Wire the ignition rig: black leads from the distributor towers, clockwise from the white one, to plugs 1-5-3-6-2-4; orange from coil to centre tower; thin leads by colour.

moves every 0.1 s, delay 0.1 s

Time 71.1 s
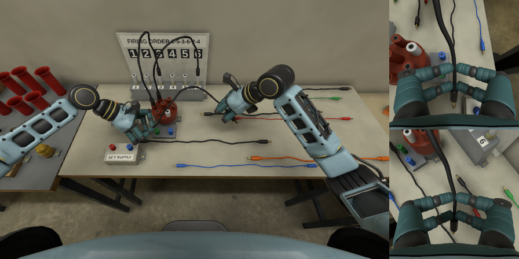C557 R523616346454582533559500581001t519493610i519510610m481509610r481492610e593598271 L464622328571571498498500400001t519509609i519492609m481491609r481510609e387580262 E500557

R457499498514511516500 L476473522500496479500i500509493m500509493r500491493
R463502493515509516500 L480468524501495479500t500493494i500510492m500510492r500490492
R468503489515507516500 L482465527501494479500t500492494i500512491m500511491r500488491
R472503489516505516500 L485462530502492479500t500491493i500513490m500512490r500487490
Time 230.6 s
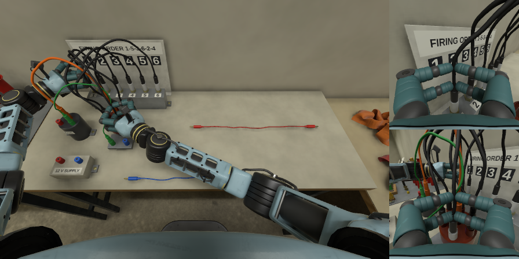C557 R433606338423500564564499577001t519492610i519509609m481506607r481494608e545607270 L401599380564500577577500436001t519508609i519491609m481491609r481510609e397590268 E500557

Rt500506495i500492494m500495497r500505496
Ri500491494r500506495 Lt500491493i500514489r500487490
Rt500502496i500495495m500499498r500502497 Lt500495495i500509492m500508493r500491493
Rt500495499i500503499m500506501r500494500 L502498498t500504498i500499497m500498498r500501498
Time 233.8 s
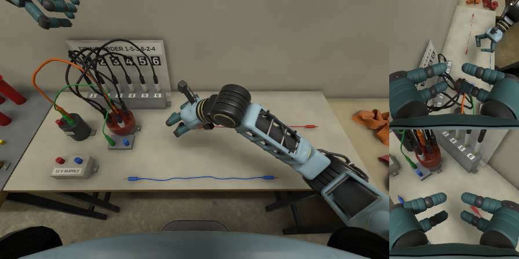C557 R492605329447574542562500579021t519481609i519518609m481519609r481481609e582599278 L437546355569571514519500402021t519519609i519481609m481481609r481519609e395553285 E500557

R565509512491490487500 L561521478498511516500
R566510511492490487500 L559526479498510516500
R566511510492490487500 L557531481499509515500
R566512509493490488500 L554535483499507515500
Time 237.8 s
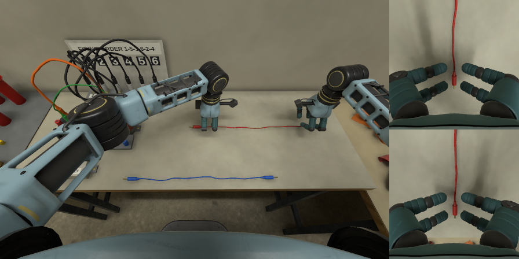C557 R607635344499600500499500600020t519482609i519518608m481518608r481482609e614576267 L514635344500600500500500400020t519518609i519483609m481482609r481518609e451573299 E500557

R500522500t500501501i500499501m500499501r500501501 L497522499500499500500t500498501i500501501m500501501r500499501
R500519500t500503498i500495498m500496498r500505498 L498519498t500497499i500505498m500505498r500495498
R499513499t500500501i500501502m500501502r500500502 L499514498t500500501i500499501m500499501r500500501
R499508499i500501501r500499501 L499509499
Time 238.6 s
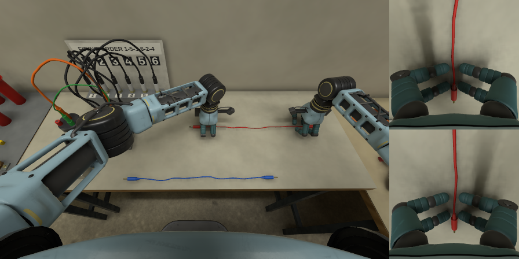C557 R607645344500600500499500600013t519485609i519515609m481515609r481485609e612579268 L513645344500600500501500400013t519515609i519485609m481485608r481514609e453577297 E500557

hold
Rt500505500i500495500m500495500r500505500 Lt500495500i500505500m500504500r500495500
hold
Rt500505500m500495500 Lt500495500m500504500r500495500
Rt500505500i500495500m500495500r500505500 L499500499t500495500i500505500m500504500r500495500
Rt500505500i500495500m500495500r500505500 Lt500495500i500505500m500504500r500495500
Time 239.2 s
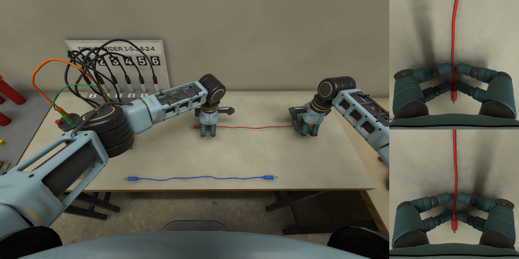C557 R607645344500600500499500600004t519490609i519511609m481510609r481490609e612579268 L513645344500600500501500400005t519510609i519489609m481489608r481510609e453577297 E500557

Rt500505500m500495500 Lt500495500m500504500r500495500
Rt500505500i500495500m500495500r500505500 Lt500495500i500505500m500504500r500495500
Rt500505500i500495500m500495500r500505500 Lt500495500m500505500r500495500
Rt500501499i500499499m500494499r500506499 Lt500500499i500501500m500505500r500495500
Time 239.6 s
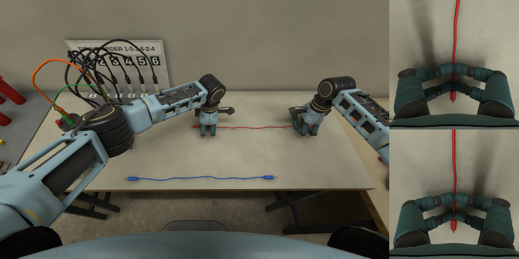C557 R607645344500600500499500600000t519494610i519508610m481507610r481493610e612579268 L513645344500600500501500400000t519506610i519492610m481492609r481506610e453577297 E500557

Rt500502498i500497498m500497498r500503498 Lt500500499m500506499r500494499
Rt500506495i500492494m500493494r500507494 Lm500507498
Rt500508493i500488491m500489490r500511490 Lt500495497i500505496m500505495r500495495
Rt500509493i500487490m500488490r500513490 Lt500493495i500509493m500509492r500491492
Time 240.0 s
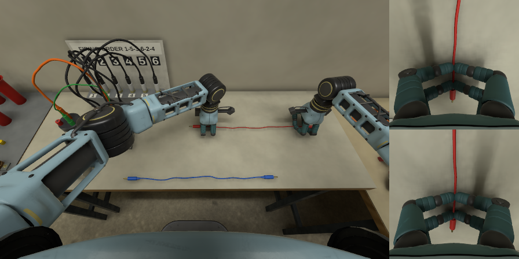C557 R607645344500600500499500600000t519495610i519508610m481506610r481493610e612579268 L513645344500600500501500400000t519506610i519492610m481492611r481505611e453577298 E500557

Rr500512491 Lt500491493i500512490m500512489r500488489
hold
hold
hold
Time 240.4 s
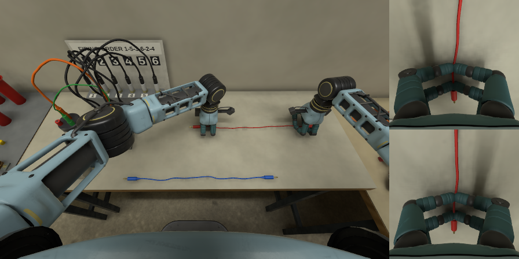C557 R607645344500600500499500600000t519495609i519507609m481505609r481494609e612579268 L513645344500600500501500400000t519505609i519492609m481493609r481504609e453577297 E500557

hold
R499494499 L499495499
R499487499 L499488499
R496473498500501502500e506489499 L500473499500500498500
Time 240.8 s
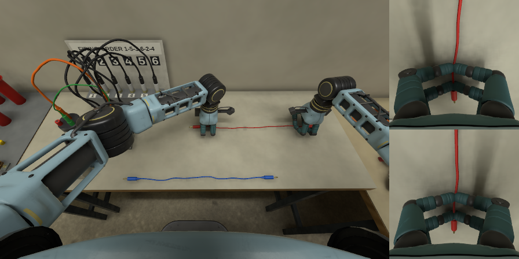C557 R607644344500600500499500600000t519495609i519507609m481505609r481494609e612579268 L513644344500600500501500400000t519504609i519492609m481493609r481504609e453577297 E500557

R490463497500501504500 L500462499500499496500
R475460496500503509500 L499457501500497491500e479487507
R460463496500504515500 L498459501500496487500
R447471497500506519500 L494465502500496485500
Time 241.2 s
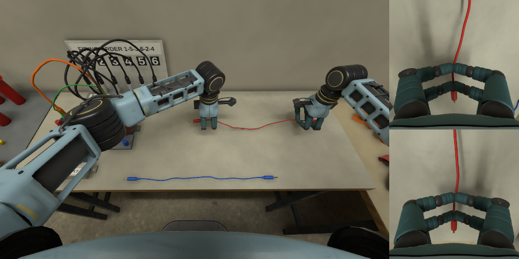C557 R602633343494600501502500600000t519495609i519507609m481505609r481495609e614576267 L513632344506600500503500400000t519504609i519493609m481493609r481504609e448574299 E500557

R441478498500507520500 L491471501500496486500
R438483499501508520500 L488476500500496487500
R437484500502509520500 L486478499501496488500
R437484500503509520500 L483476499501496487500
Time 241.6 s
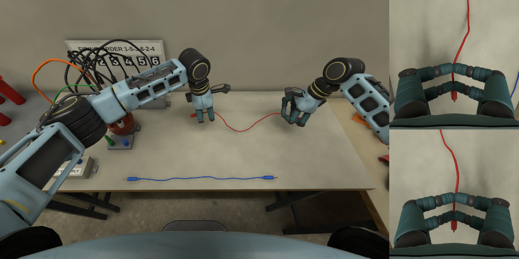C557 R582625343472596503510500600000t519495609i519507609m481505609r481495609e614577266 L511622345522597502508500400000t519504609i519493609m481493609r481504609e438574300 E500557

R437483500503509520500 L479474499501496486500
R437482501503508518500 L476471500502495484500
R437481502503508516500 L475471500502494482500
R436483502503508515500e488512507 L478474500503494481500
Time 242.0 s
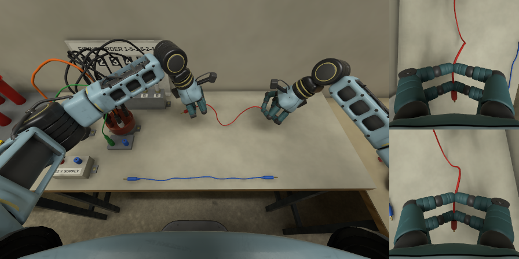C557 R561620344452587510520500598000t519495609i519507609m481505609r481495609e612581266 L505613345539592505513500401000t519504609i519493609m481493609r481504609e425575297 E500557

R436485503503508514500 L481476500503494480500
R440486503504508513500 L482477500503494482500e468506481
R445486502504507513500 L482477500503494483500e471504482
R454487501504506511500 L482479500503495486500
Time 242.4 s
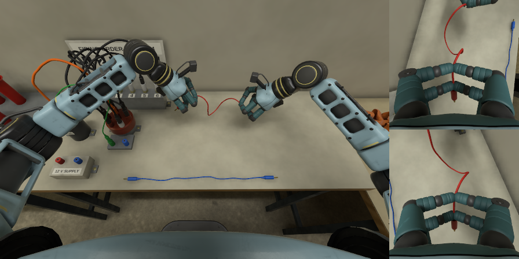C557 R540614346441579518529500596000t519495609i519507609m481505609r481495609e608585269 L499605345558581512521500402000t519504609i519493609m481493609r481504609e412578291 E500557

R463489500503504509500 L484481500502496488500
R473492500502503506500 L489486500502497492500
R482495500 L493491500501498494500
R491498499501500502500
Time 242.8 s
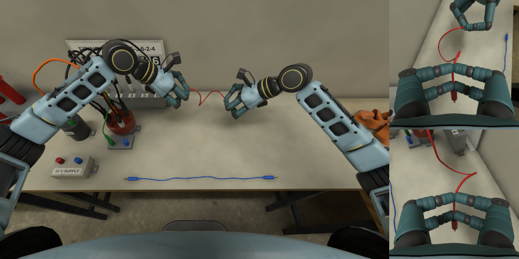C557 R527611346434572523534500594000t519495609i519507609m481505609r481495609e604589270 L494598346567572518525500403000t519504609i519493609m481493609r481504609e405579285 E500557

R496499499501500501500
hold
hold
hold
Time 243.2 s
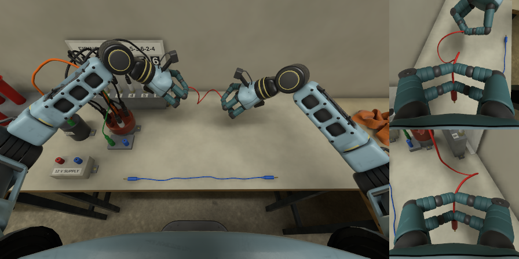C557 R525610346434571524534500594000t519495609i519507609m481505609r481495609e603589271 L494598346568571518526499403000t519504609i519493609m481493609r481504609e404579284 E500557

hold
hold
R501500499 L500500499
hold
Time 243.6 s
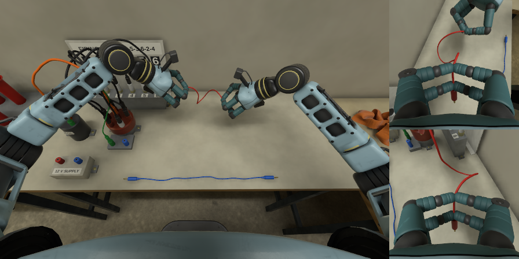C557 R525610346434571524534500594000t519495609i519507609m481505609r481495609e603589271 L494598346568571518526499403000t519504609i519493609m481493609r481504609e404579284 E500557

R501500499
hold
hold
hold
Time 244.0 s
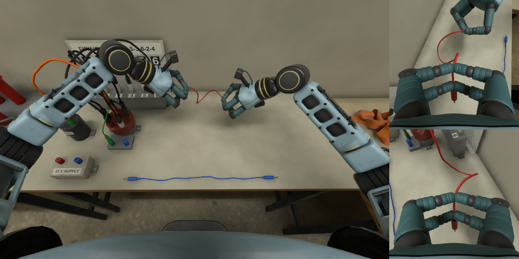C557 R526611346434571524534500594000t519495609i519507609m481505609r481495609e603589271 L494598346568571518526499403000t519504609i519493609m481493609r481504609e404579284 E500557

B499501500
B495506500
B489516500
L498499497 B481526501
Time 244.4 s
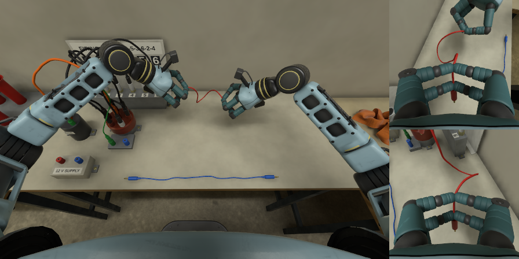C557 R525611346433571524534500594000t519495609i519507609m481505609r481495609e603589270 L494598346568571518526499403000t519504609i519493609m481493609r481504609e403579284 E500557

B475535501
B469543501
B465549501
B462553501
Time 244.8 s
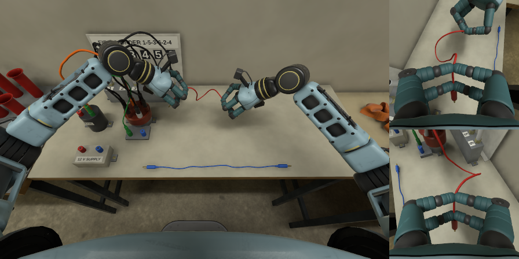C557 R525610346434571524534500594000t519495609i519507609m481505609r481495609e605589272 L494598346568571518526499403000t519504609i519493609m481493609r481504609e405579286 E500557

B461554502
B461554502
B463551501
B466547501
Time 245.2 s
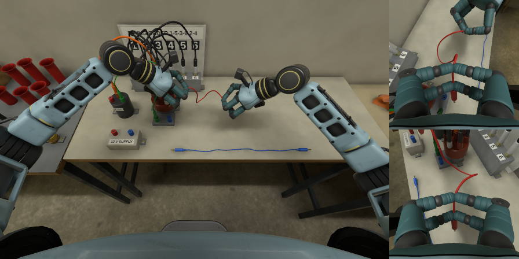C557 R526610346434571524534500594000t519495609i519507609m481505609r481495609e606589273 L494598346568571518526499403000t519504609i519493609m481493609r481504609e407579286 E500557

B470541501
B475534501
B482525500
B489515500
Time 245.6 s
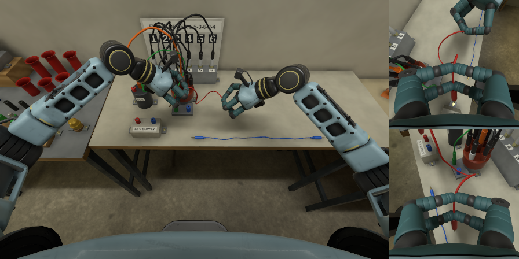C557 R526610347434571524534500594000t519495609i519507609m481505609r481495609e606590272 L494598347569570518526499403000t519504609i519493609m481493609r481504609e406579286 E500557

hold
hold
hold
hold
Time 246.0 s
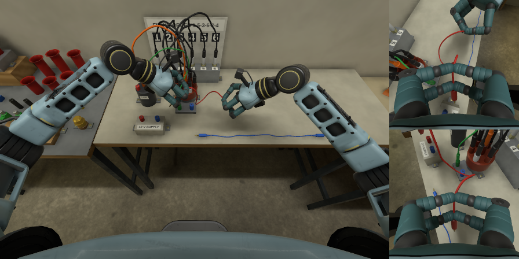C557 R526611347434571524534500594000t519495609i519507609m481505609r481495609e603589271 L494598346568571518526499403000t519504609i519493609m481493609r481504609e404579285 E500557

hold
hold
hold
hold
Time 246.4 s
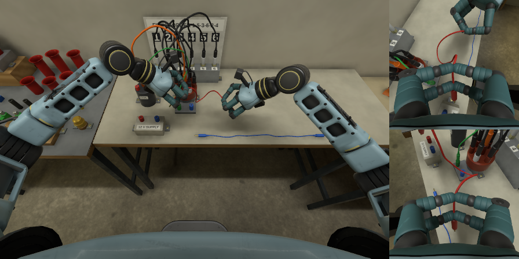C557 R526610346434571524534500594000t519495609i519507609m481505609r481495609e604589271 L494598346568571518526500403000t519504609i519493609m481493609r481504609e404579285 E500557

hold
hold
hold
hold
